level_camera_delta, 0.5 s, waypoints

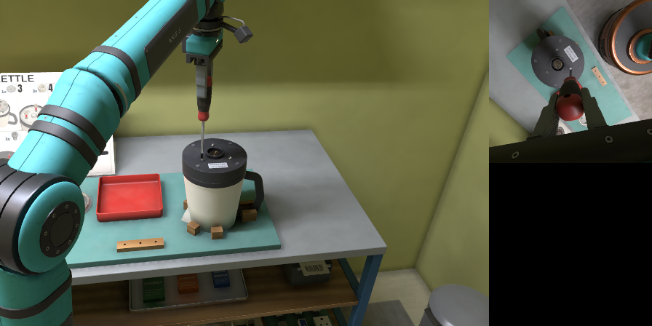R -58 414 924, 0 100 0, -20 0 -98, 31. Base. Camera 811, 4 54 84, 100 -7 0

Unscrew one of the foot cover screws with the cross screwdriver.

R500499502499417500491 B500500500
